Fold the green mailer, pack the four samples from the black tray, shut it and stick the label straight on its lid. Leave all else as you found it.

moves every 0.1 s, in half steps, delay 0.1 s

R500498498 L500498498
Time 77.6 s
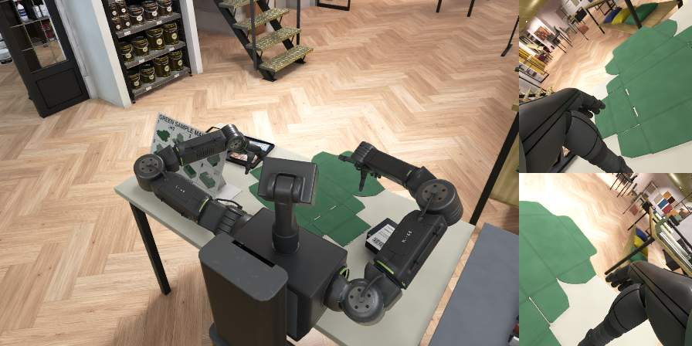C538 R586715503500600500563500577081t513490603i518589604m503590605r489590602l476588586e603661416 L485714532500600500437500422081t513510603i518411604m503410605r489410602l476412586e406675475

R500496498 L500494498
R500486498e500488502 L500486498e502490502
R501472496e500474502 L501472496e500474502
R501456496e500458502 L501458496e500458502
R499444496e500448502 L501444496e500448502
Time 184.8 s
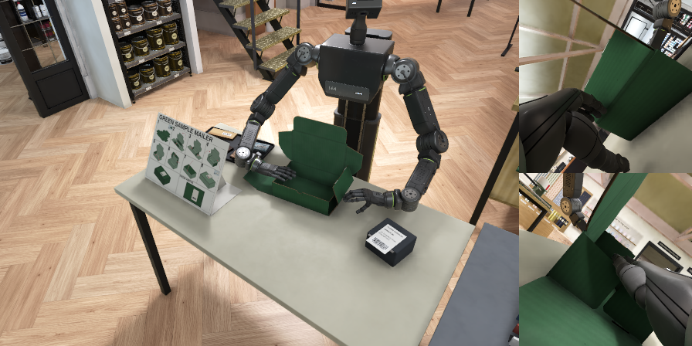C538 R512752552554580475567441456022t538590562i522621581m503629585r485622582l466603572e493709636 L574743504424565502563575479065t512498605i516421605m503420605r490420602l477420590e661713555

L445472537501526504500t500502500i502500500m500501500r500505500l500504501
L450470534502524502500t500492500i502502500m500502500r500506500l500505502e473492477
L452474533498522498500
Rl498495505 L449484536497518493500i503496501
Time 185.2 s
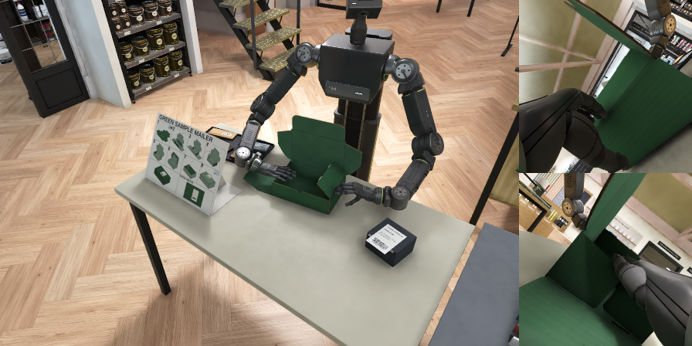C538 R512752552554580475567441456023t538589562i522621581m503629585r485622582l466603572e493709636 L567739509422562511558577473061t513498605i515428605m503421605r490423602l477423591e656713552

Rt505497503 L450492532494514489500t500504500i503489501m500503500r500499500l500499500
L455498529494510489500i502482501
Rt503498503 L464500522495508491500i503475501
Li503467502
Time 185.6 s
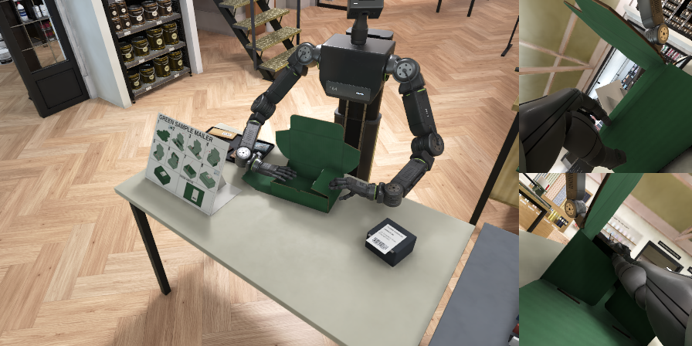C538 R512752551555580476567441456023t540589562i522621581m503629585r485622582l466603572e493709635 L562735514426565517557575466045t513494605i516447602m503425605r490426602l477424591e654711550

Rt502498503 Li502488499
Rt503497503 Li501498500
Rt504497503 Li499507501
Li499508501
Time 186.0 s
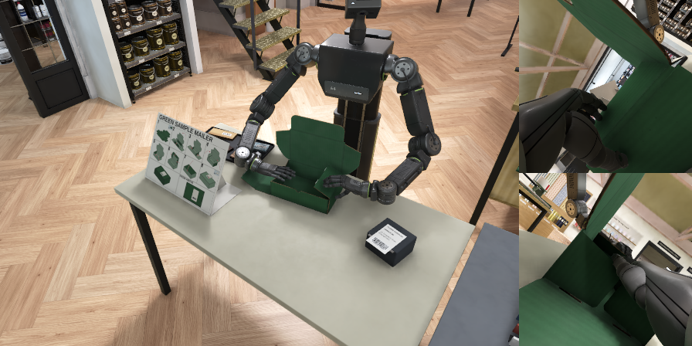C538 R512753552555580475567441456022t538590562i522621581m503629585r485622582l466603572e493709636 L558735516428566518558573464062t513496605i519417604m503425605r490425602l477424591e652711549

hold
Li499504500
L498502500498500498500t500498500i499504500m500503500r500503500l500502500
Rt504497503l498496504 L496504501495498493500t500496500m500502500
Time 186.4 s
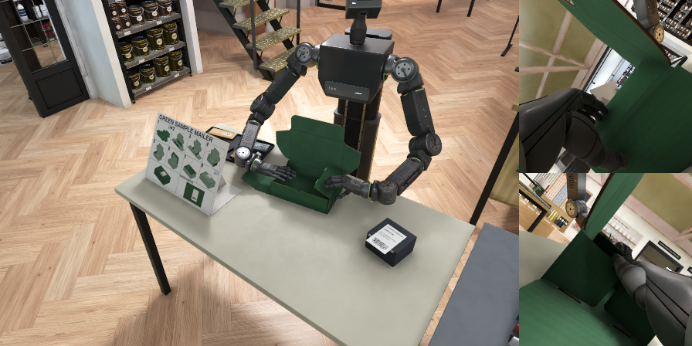C538 R512753552555580476567441456023t539590562i522621581m503629585r485622582l466603572e493709636 L558735516428566518558573464060t513496605i518423605m503425605r490425602l477424591e652711549

L493506505490498484500t501482499i500510501m500505500
L488508510484496473500t502467494i500519499m500510499
L485510516479496466500t502467492i500520498m500511498r500504500l499502499
L483510517476496462500t502478495i500514499m500506499r500505500l499503499
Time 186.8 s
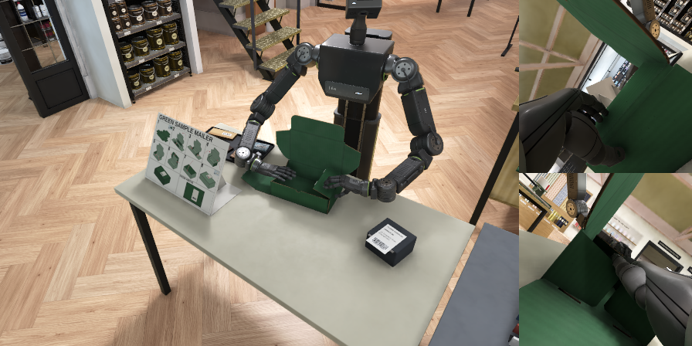C538 R512753552555580476567441456023t539590562i522621581m503629585r485622582l467603572e493709636 L558736517432572515563568462045t512487605i518428606m503430605r490428602l478429593e654710548

L482512521474496461500i500512498m500507499r500507500l499505499
L481516519476498462500t504490498i500507499m500503500r500509500l500507499
L483518515476498462500t504496500i500502500m500501501e503468470
L488522512478500464500t505498500i500498500m500498501e495468469
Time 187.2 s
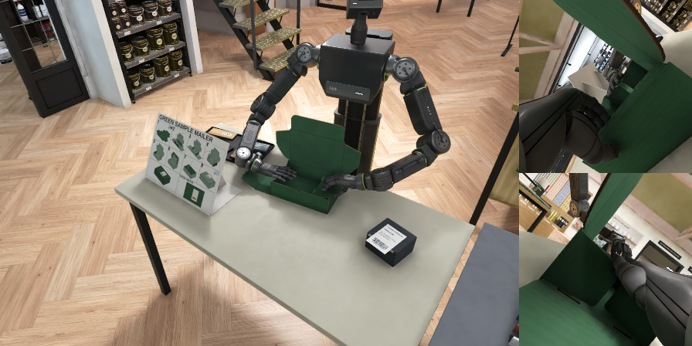C538 R512753551555580476567441456023t540589562i522621581m503629585r485622582l467603572e493709636 L557738518448586502576547456031t510482604i517438605m503439604r490435602l477434592e657706545

Rt503497504 L490528511480500464500t506496500
Rt503497504 L493532507483500467500
L495536505485500469500
L495538503487502471500t504497500i501500500
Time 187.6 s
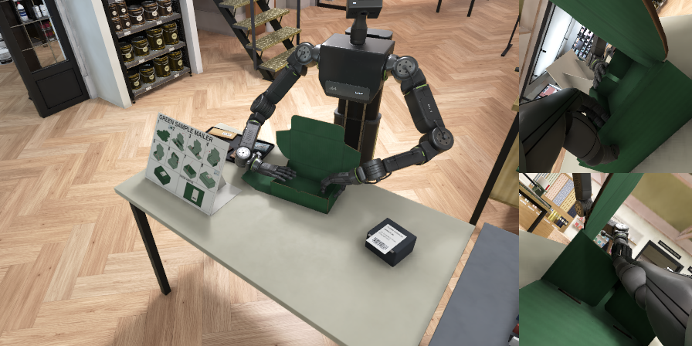C538 R512753552555580476567441456023t539590562i522621581m503629585r485622582l466603572e493708635 L557740518465593491584526452032t509482603i517438604m503438605r490439602l477438591e656700540

L498536502488502474500t503496500
L498534500490500478500t502492499i501505500m500503500r500503500l500503500
Rt504496504 L500534500491500480500t502491499m500504500
L500532500492500485500t501490499i500505500m500505500r500503500l500503500
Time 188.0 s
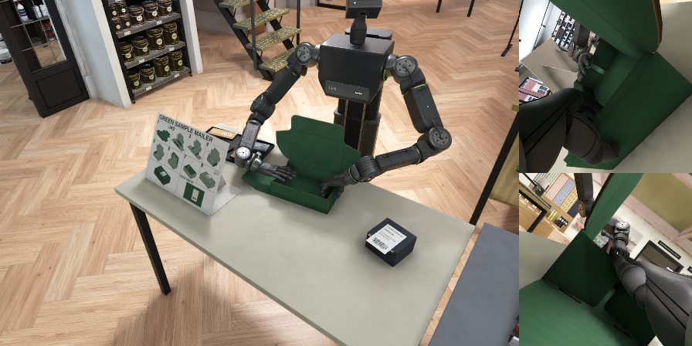C538 R512753552555580476567441456023t539590562i522621581m503629585r485622582l467603572e493709636 L557745518479596484586511450030t511481604i517439604m503438605r490440602l477438591e653699538

Rl498496505 L500532500494500487500t502490498i500504500m500504499r500503500l500503500
L500532500494500489500t503489498i500504500m500504499l500503500
Rt506496504 L500530500495500491500t503489498i500505500m500504500r500503500l500503500
Rt505497503 L500528500495502491500t504489498i500505499m500503500
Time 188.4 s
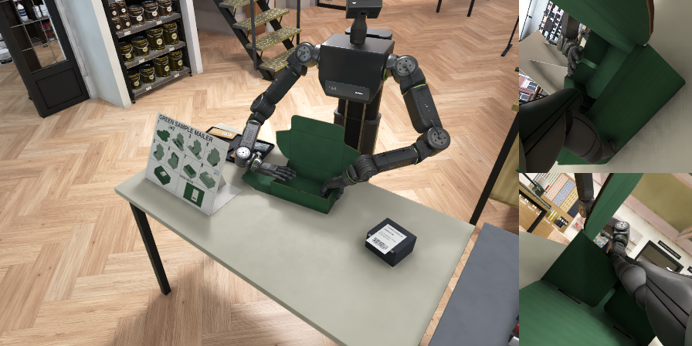C538 R512752552555580476567441456023t538589563i522621581m503629585r485622582l466604571e493708635 L558748518485597480587503450019t509475602i517444604m503443604r490444602l477442592e652699538

Rt506497502l499493507 L500524498497502493500t505488497i500505499m500503499r500502500l500502500
Rt505498502 L500522498497502493500t505487497i500505499
L503522496497500493500t505487497i500505499m500503499
Rt505497502l498496504 L503520496497500493500t505486497i500506499
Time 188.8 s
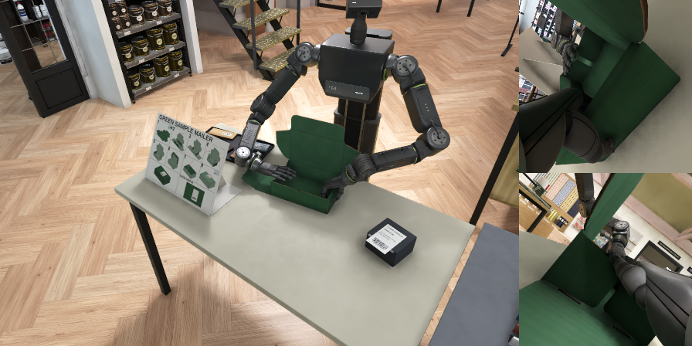C538 R512752552555580475567441456023t538589563i522621581m503629585r485622582l467602573e493709635 L559749518488597477587499450014t509473601i517446604m503446604r490446602l477445592e652699537

Rt505497502 L503520496497500495500t505486496
Rt506497502l498497503 L503518496497500495500t506484495i500509498m501505499r500504499l500501500
L503518496497500495500t506483495i500510498m501506499l500502500
L503518496498500500500t506483494i500511497
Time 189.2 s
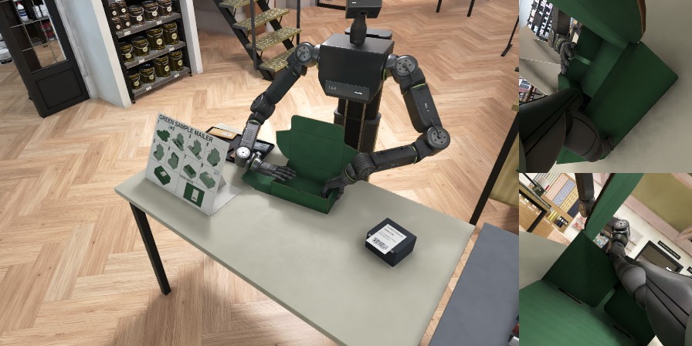C538 R512752552555580476567441456023t538590562i522621581m503629585r485622582l467603572e493709636 L559749517490596474587496450013t509470601i517445604m503445604r490446602l477445592e652698537

L503516496501500504500t506481493i500512497m500507498l500502500
Rt506496503 L503516496502500511500
Rt507496503l499497504 L505514497504500513500t506480492i500514496m500508497r500505498
L505512497504500515500t506479491m500509497
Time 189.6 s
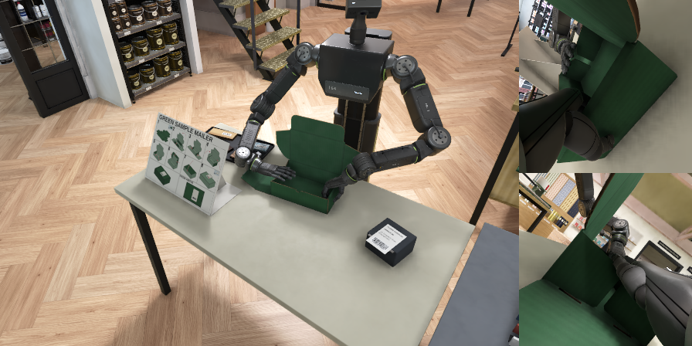C538 R512753552555580476567441456022t539590562i522621581m503629585r485622582l467603572e493709636 L560748517488596474587498450011t509469601i517446604m504445605r490446603l477448592e653699538

L503512496498500514500t507478491i499515495
Rl498496504 L502514498488502510500t507478490i499516494m500510496l501502500
L502516498479500507500
Rl497495506 L500518500471500503500t507477489i500517494r501506498
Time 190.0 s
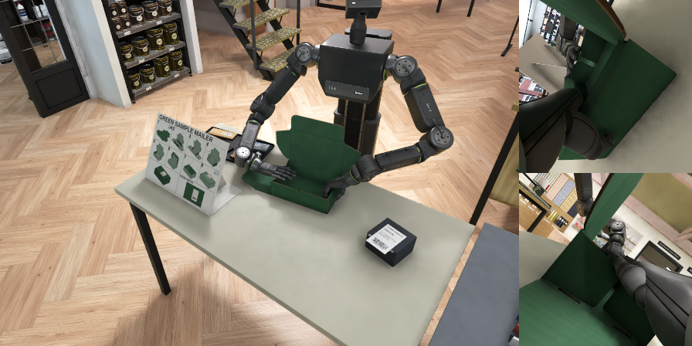C538 R512752552554580475567441456023t539589562i522621581m503629585r485622582l467605569e493709636 L560749517480594473587504450010t509468601i517446605m503445605r489446603l477447592e656699539

Rt507496502l497494507 L500518500469500503500
L500518498471500501500t507476487i500518493m501511495r501507498l500503499
Rl497494506 L500518498478500500500t508475487
Rt508497502
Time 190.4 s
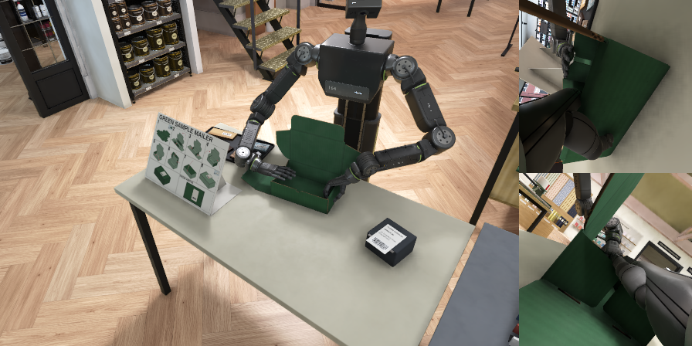C538 R512752552554580475567441456023t538589563i522621581m503629585r485622582l467605570e493709635 L560749517478588459586498450009t509467601i518446604m503446605r490447602l477448592e659700541

Rl496494505 L500516498492500499500
Rt507497502l496495505 L501516496
Rt507496502
Lt508474486r500506498l501500500
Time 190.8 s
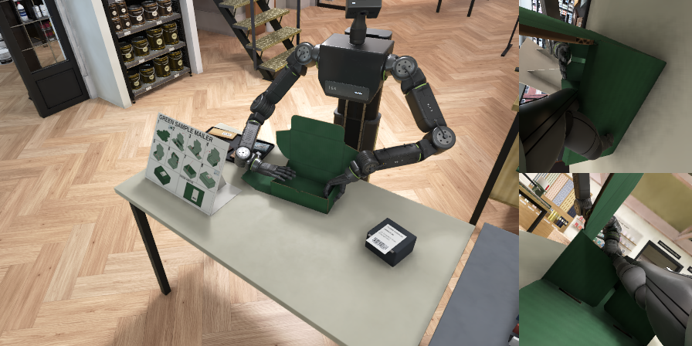C538 R512753552555580476567441456022t540590562i522621581m503629585r485622582l466602572e493709635 L560749517477586454586496450008t509467601i518447604m504447605r490448603l476450591e659701542

R500524502l498495505
Rl498494506
Rt508497503
Rt508496503 L501516496501500496500t506479490i498514495m500508496l500501500
Rt507496503 L499514496508498491500t502492497i499506499m500503499r500502499
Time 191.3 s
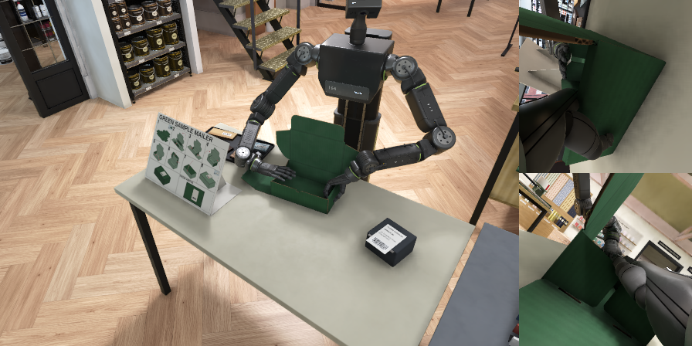C538 R512753552555580476567441456023t538590562i522621581m503629585r485622582l466603572e493709635 L560749517477585453586496450008t509467601i518447604m504447605r489448603l477449591e660701542

R502524500t506496503 L497512495514498486500t500501500i501500500m500499500r500499500l500499500
Rl498495504 L495510493521498481500t501501500i501499500m500499500r500499500l500498500
L495510493524498480500t504501502i500499501m499502500r500502499l500499500
L495508493524498480500t506487497i499507499m500506498r501504499
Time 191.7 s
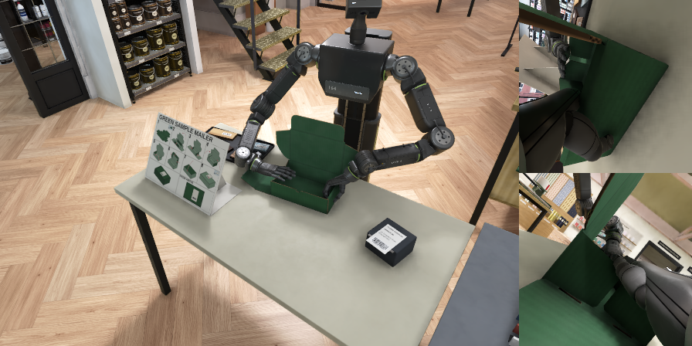C538 R512753552555580476567441456022t538590562i522621581m503629585r485622582l466602572e493709635 L560749517482589458587494450012t508469601i518445604m504445605r489446603l477449591e657700540

Rl498497503 L497508495519498483500t507474488i499515495m500510496r501505498
Lt507468482i499518493m500510496
Rt507495504l499498503 L498506498t506469482
L496506499505500497500t506471483
